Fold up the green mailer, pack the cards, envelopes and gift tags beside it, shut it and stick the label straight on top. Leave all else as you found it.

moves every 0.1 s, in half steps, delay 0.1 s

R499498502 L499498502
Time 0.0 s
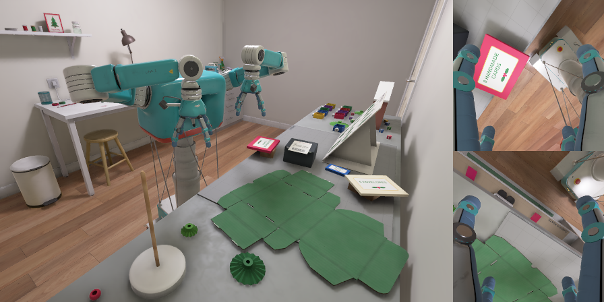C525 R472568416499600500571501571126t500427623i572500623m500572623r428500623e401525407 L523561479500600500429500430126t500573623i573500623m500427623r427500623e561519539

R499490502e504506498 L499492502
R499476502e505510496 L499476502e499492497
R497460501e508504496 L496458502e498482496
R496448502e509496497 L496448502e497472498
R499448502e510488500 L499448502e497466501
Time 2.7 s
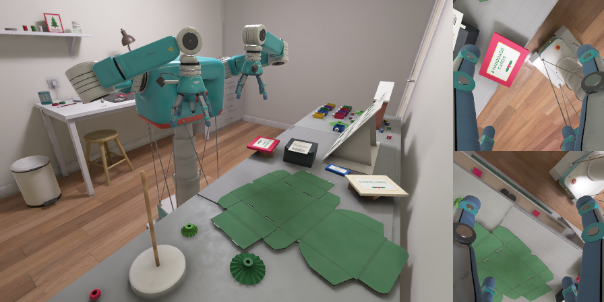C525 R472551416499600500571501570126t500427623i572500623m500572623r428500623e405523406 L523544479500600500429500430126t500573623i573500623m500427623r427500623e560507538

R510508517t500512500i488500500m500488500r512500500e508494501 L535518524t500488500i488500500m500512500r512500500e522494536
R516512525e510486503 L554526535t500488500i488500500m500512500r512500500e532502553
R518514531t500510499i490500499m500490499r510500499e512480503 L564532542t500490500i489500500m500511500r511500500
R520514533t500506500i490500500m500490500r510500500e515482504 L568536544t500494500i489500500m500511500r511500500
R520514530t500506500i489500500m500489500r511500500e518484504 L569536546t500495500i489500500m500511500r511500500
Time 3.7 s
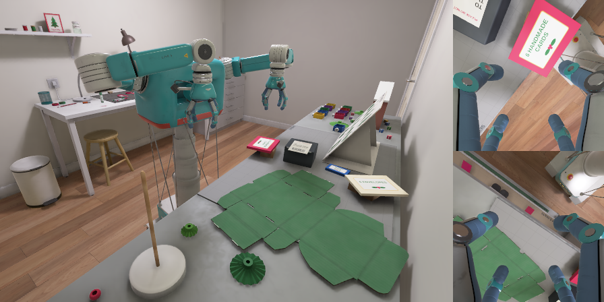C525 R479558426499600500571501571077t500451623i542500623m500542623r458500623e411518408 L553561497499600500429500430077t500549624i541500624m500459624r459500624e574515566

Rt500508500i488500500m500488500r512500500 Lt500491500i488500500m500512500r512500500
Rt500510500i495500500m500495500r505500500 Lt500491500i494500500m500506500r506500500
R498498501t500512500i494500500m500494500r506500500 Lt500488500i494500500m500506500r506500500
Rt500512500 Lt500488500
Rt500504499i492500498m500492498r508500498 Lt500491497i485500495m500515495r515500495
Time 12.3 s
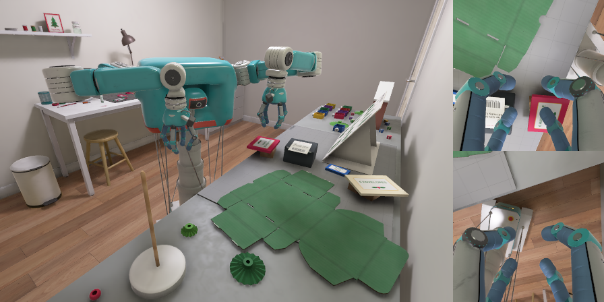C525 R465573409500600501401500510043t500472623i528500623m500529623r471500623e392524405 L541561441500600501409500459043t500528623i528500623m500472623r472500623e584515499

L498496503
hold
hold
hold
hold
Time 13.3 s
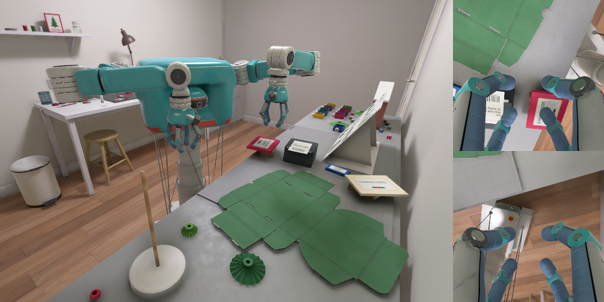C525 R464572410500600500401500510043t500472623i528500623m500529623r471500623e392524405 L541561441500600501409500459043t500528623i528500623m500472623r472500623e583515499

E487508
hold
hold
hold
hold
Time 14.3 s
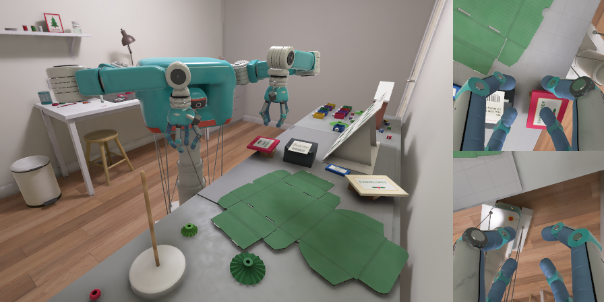C525 R465573410500600500401500510043t500472623i528500623m500529623r471500623e393524405 L541561441499600500408499460043t500528623i528500623m500472623r472500623e584516499

R545526494489500491500 L522542478491520508500
R563538490487500490500 L532562468490522510500
R576544488487500490500 L537574459490524510500
R579548488487500490500 L539578456488524509500
R580548486486500488500 L541578457489522507500
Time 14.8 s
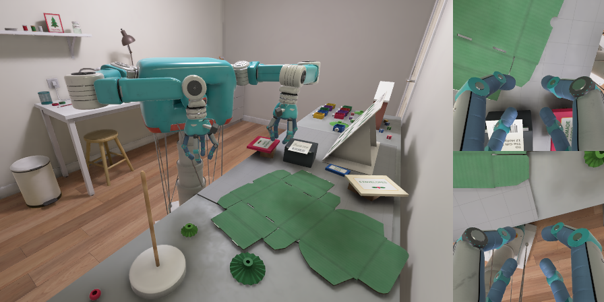C525 R482583407508599490401509510043t500472623i528500623m500529623r471500623e406530405 L549578431490599493403488479043t500528623i528500623m500472623r472500623e586527501

R579548488486500488500 L542578459487522506500
R580548489487500490500 L542578459486524508500
R580548489487500490500 L542578459486524508500
R580548489486500488500 L538572462485522505500
R579548488486500488500 L531560470485522505500
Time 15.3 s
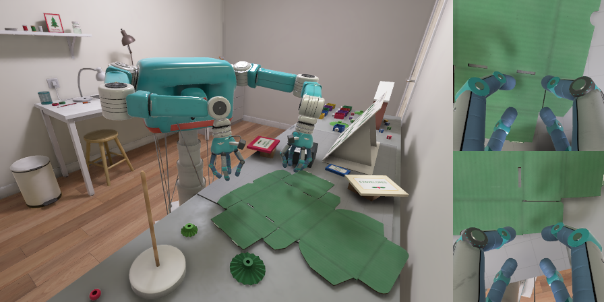C525 R505597403518596478402520508043t500472623i528500623m500529623r471500623e423538411 L560600420480597484402480502043t500528623i528500623m500472623r472500623e585541499

R574544487485500489500 L524542479488520505500
R563538490485500489500 L512522491492512502500
R545526494487500490500
R522512499
hold
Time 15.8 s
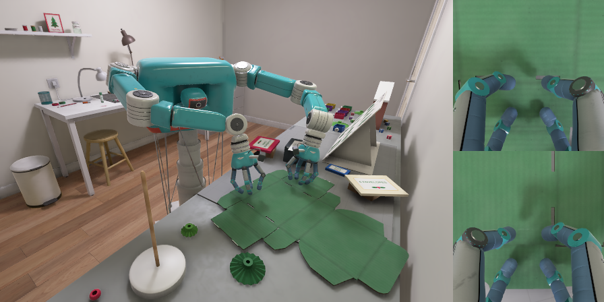C525 R519606400525591468404528505043t500472623i528500623m500529623r471500623e434544418 L563606417476595480403478512043t500528623i528500623m500472623r472500623e584545499

L500496500
hold
hold
R499496502
hold
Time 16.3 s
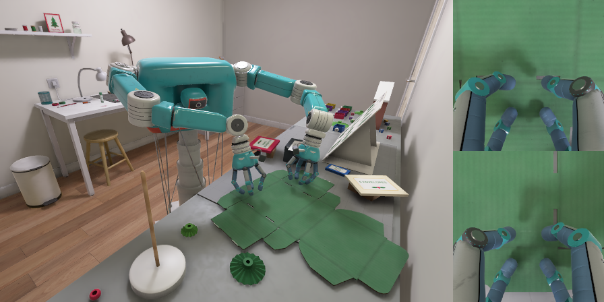C525 R519606400526591468404529505043t500472623i528500623m500529623r471500623e434544418 L563606417476595480403478512043t500528623i528500623m500472623r472500623e584545499

R499502502 L499502502
R498510503 L498510503
R497516505 L500518504
R497518505 L501518503
R497514505 L501514503
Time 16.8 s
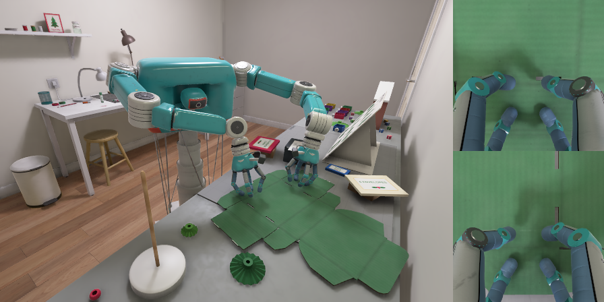C525 R519608400526591468404529505042t500472623i528500623m500527622r473500622e434545419 L563608417476595480403478512043t500528623i528500623m500472623r472500622e583546499

hold
R499512502m500503502r497500502
Rr496500502 Lm500499501r499500502
Rm500504502 Lr498500502
R496510507502498501500m500505502r495500502 L495510513502498501500
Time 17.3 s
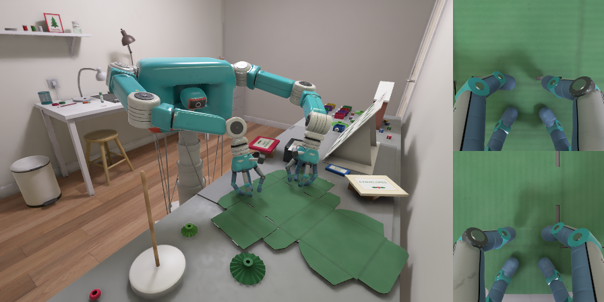C525 R519609401526591468404529505041t500472623i528500623m500526622r474500622e434545419 L563608417477595480403479512043t500528623i528500623m500472622r473500622e583546499

R492506518500494500500m500505503r494500503 L488506528502494501500
R482506527500490500500m500506503 L476504542501490503500m500498502r496500502
R472504528500488500500m500508503r492500503 L466504547499488502500r495500502
R465506521502486501500m500509503r491500503 L456506544502486501500m500497502r494500502
R459506511502486501500m500509502r491500502 L450506536502486501500r494500502
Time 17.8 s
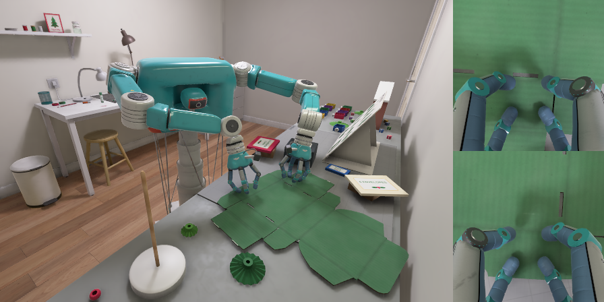C525 R514608406529591470404529496040t500472623i528500623m500525623r475500623e428545415 L557608425479595477402479504043t500528623i528500623m500472623r474500623e588545506

R453508505502486501500m500510502r490500502 L444508530502486501500
R449508501502486501500m500510502 L441508526501486503500r494500502
R453508498501488503500m500510502r491500502 L446508522501486503500
R463506497499490502500r498500500 L453508517502488504500r493500501
R475506499499492502500m500504500 L468508512
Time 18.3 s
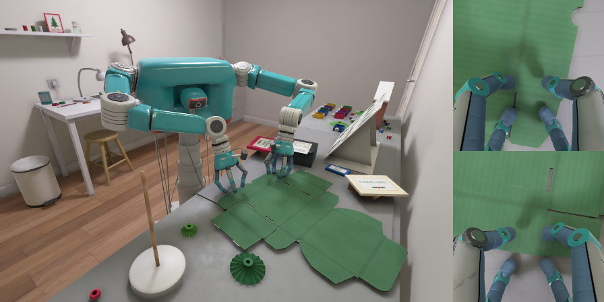C525 R504608406532591474406530485045t500472623i528500623m500530624r469500624e416544410 L545608430482595475403479492046t500528623i528500623m500469624r473500623e588545507

Rr499500500 L482508508m500501500
Rm500504501 L492510507502500501500m500502500
Rm500504501 Lm500504499
Rr499500501
L494508506m500505499
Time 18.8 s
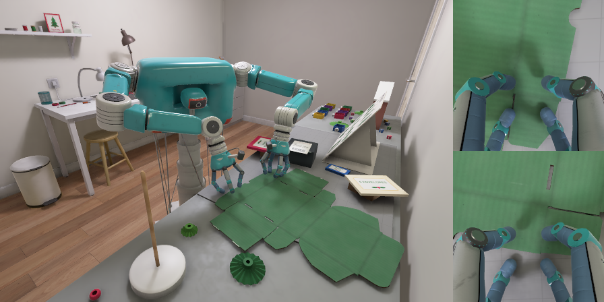C525 R503609406533591475406529483044t500472623i528500623m500529623r470500623e415544409 L543608431482595475403479491047t500528623i528500623m500468624r471500623e588546506

R496494500m500503501 L494498506m500506499
R497478498r499500501 L495484504m500507499
R507468492491482504500m500502501r500500501 L509478496m500507499
R521468484481458510500m500498499r502500499 L528484488m500501500r502500500
R534476473476444514500m500497499 L545494478m500498500r504500499
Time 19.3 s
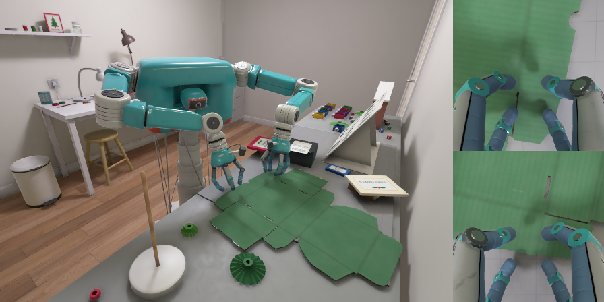C525 R504604404533591473408524468047t500472623i528500623m500532624r470500624e416540409 L545605430481595476403479491041t500528623i528500623m500474623r467500624e588544506

R546480464473440515500 L559496469
R550486462471440514500 L564496465r503500499
R551490463470440515500 L564494465
R551492463470440515500m500499500 L563494467
R550494464469442517500 L563496467
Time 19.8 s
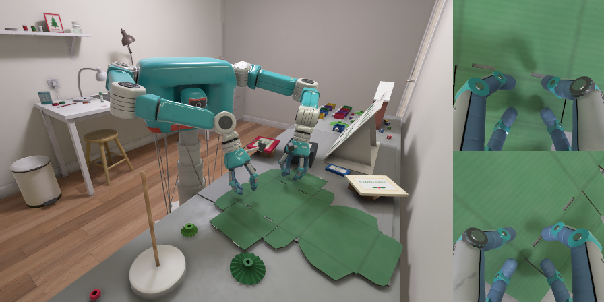C525 R518601393536588470438498421044t500472623i528500623m500529623r472500623e428536413 L562605420481595476403478491043t500528623i528500623m500472623r471500623e587544504

R550500466469442517500 L563496467495510497500
R549504468469442517500 L556494467490528494500
R542510476468442519500 L553492468483546490500
R531516486468444519500 L549490471478558485500
R517512494478460515500 L548490472473564482500
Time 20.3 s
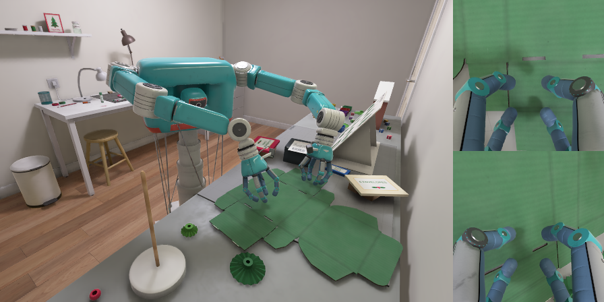C525 R530604386539585465488467406043t500472623i528500623m500529623r472500623e441539422 L577604411479593471404485522044t500528623i528500623m500471623r471500623e584545499

R505504499490482506500 L547492474472566481500
L543494481473564480500
L532494488474564478500
L518496497480546482500
L507498500491520492500
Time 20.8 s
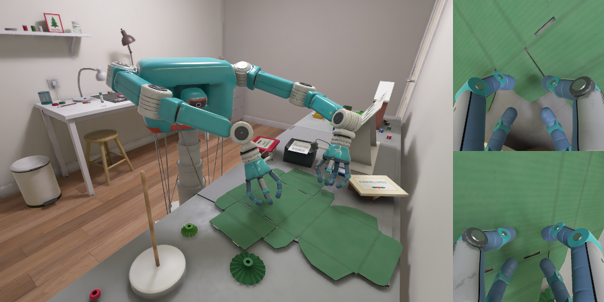C525 R531604385540585465497463407043t500472623i528500623m500529623r472500623e442540423 L587603406476589462429511570044t500528623i528500623m500471623r471500623e582547497

hold
R499498502
hold
R499502502 L498502503
R499508502 L497508501
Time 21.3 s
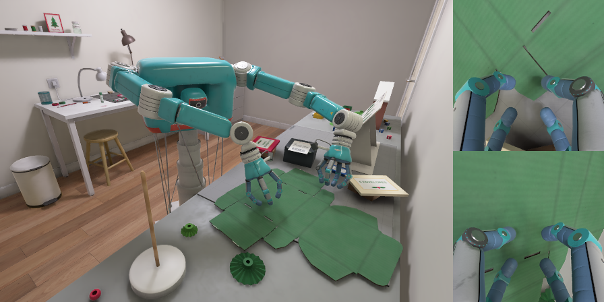C525 R530605385540585465497463407043t500472623i528500623m500529623r472500623e442540423 L587603406476589461431512571044t500528623i528500623m500471623r471500623e582547497

R499514502 L497514501
R499514502 L496514500
R499514502 L496514500
R499514502 L496514500
R499514502 L496510500
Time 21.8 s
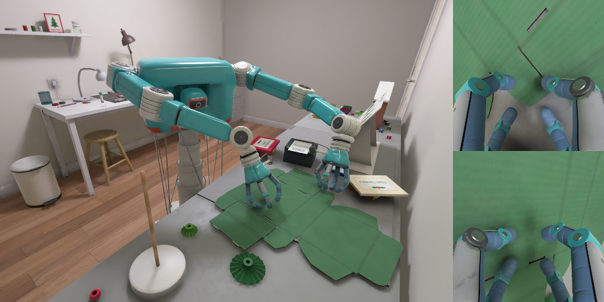C525 R531608386540585465497463407042t500474622i528500623m500529623r473500622e443542424 L586607406476589461431512571044t500528623i528500623m500471623r471500623e580550496

Rt500497501
Rr498500501
R498512499t500495502r497500502
Lr499500501
Rt500494502r496500502 L494500494
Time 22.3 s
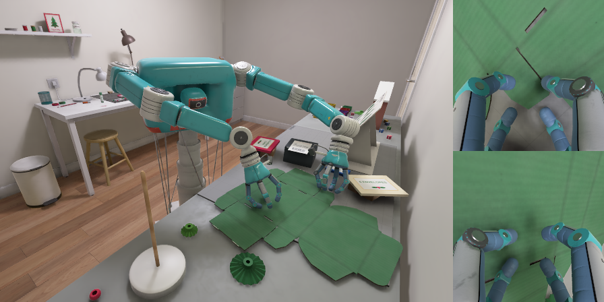C525 R531608386540585465497463407041t500474622i528500623m500529623r474500622e443543424 L586608406476589461431512571044t500528623i528500623m500471623r472500622e580550496

Rt500494503 L489496487
Rt500493503r495500502 L487496486
L488498489r499500501
Rt500492503r494500502 L492496493
Rt500491503 L494494494r501500500
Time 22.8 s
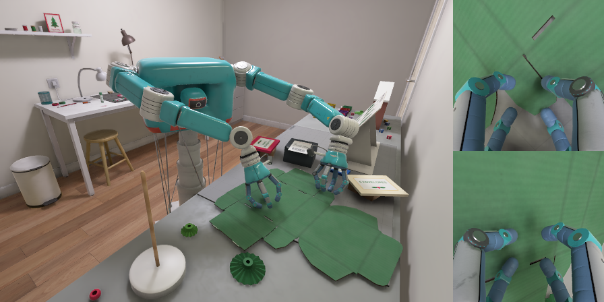C525 R531608386540585465497463407041t500474622i528500623m500529623r474500622e443543424 L584607404476589461431512571044t500528623i528500623m500471623r469500624e579549494

Rr493500502 L496490495r503500500
Rt500490503 L496484495
L496480495r506500499
Rt500489503r492500503 L494476494
Rt500488503 L490472490r508500498
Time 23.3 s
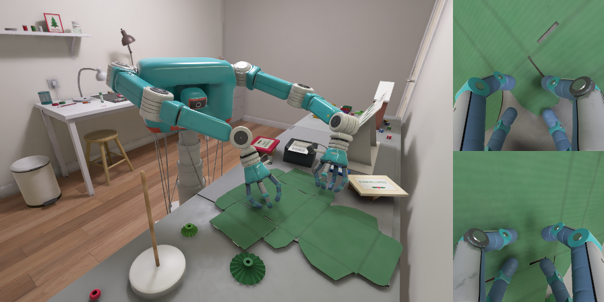C525 R531608386540585465497463407041t500474623i528500623m500529623r473500623e443542424 L583603403476589462431512571044t500528623i528500623m500471623r467500625e579547494

Rr491500503 L486468485r509500497
Rt500487503 L485476487r511500497
Lr512500497
Rt500487503r490500502 Lr514500497
Rt500486503 Lr514500496
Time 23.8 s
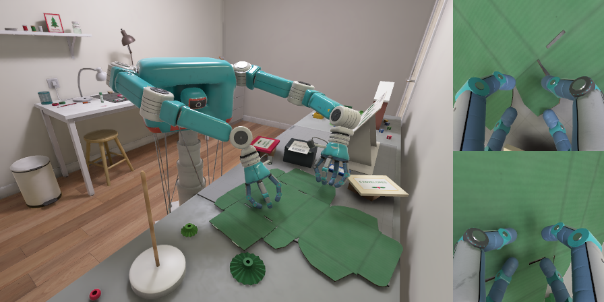C525 R531608386540585465497463407042t500474623i528500623m500529623r473500623e443542424 L582599402477589462431512571044t500528623i528500623m500471623r466500624e579545492

Rr489500502 Lr515500496
L486494488r516500496
Rt500485503 L477486480
Rr490500502 L468482472r515500496
L462486469r514500497
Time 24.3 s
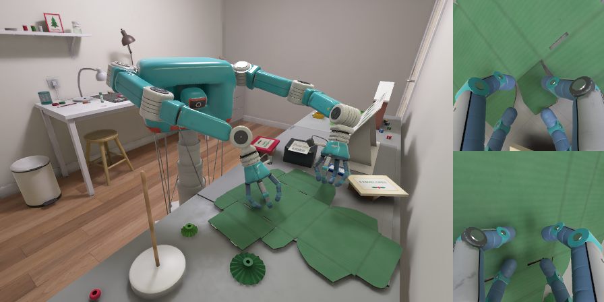C525 R530608385540585464497462407044t500471623i528500623m500529623r470500623e443542424 L580595399477589462430513571044t500528623i528500623m500471623r472500622e578543490

L450496462
L443508463501500503500
L462516474508482507500r494500505
Rt500488502r492500502 L490520485516460512500r487500508
L510520494520446514500r482500509
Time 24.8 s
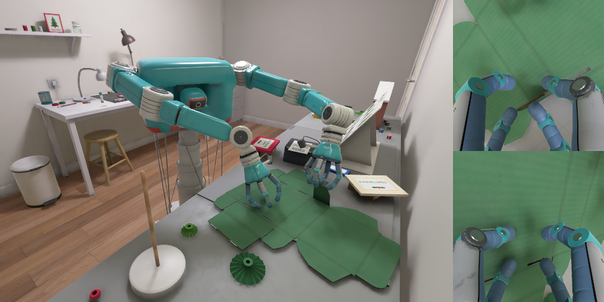C525 R530608385540585464497463407044t500471623i528500623m500529623r470500623e443542424 L571596392478590463421505561044t500528623i528500623m500471623r484500620e570543482

Rr493500502 L512516495520442514500r485500505
L511516497521440512500r489500503
Rt500489502 L511516497519440511500r492500501
L519520511511454513500m500502500r495500500
Rt500490502 L531522527501472519500m500503500
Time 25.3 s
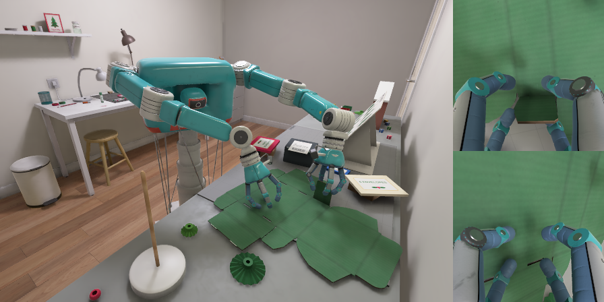C525 R530608385540585464496463407044t500471623i528500623m500529623r471500623e443542424 L575600392485594468402489515046t500528623i528500623m500469623r468500624e566542478

Rt500490503r494500503 L541522537494482522500m500504500r501500499
Rt500496502i498500500m500497500r499500501 L543512538491484520500m500501500r503500499
Rt500503500i492500498m500492498r507500499 L530508529492488514500r504500499
Rt500507498i489500497m500489497r511500497
Rt500505499i493500498m500494498r508500498
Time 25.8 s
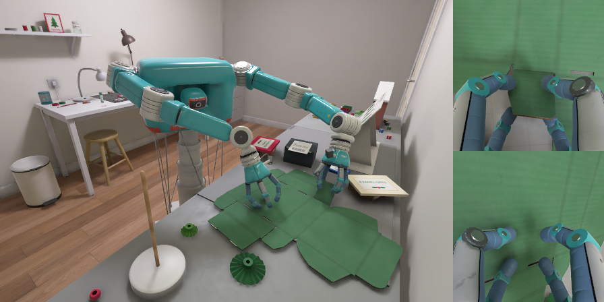C525 R531608386540585465497463407034t500476622i523500622m500523622r476500622e443543424 L583603399476589461403475503043t500529623i528500623m500472623r470500623e576547489

Rt500500501i499500500m500500499r502500500
Rt500496502i504500501m500504501r497500501
Rt500495502i505500501m500505501r496500501
Rt500494502i504500501r495500501
Ri503500501m500503501 L501502498
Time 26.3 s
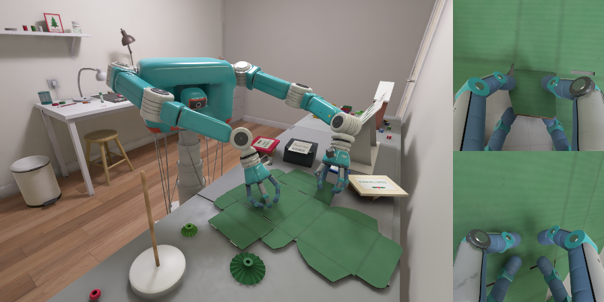C525 R531609386540585465497463407032t500479620i524500622m500524622r479500621e443543425 L582603399476589461403475503043t500529623i528500623m500472623r471500623e576547489

Rr495500502
Ri502500501m500502501r495500502
Rt500494503
hold
R498502499i501500500 L499498502t500495500i495500500m500505500r505500500
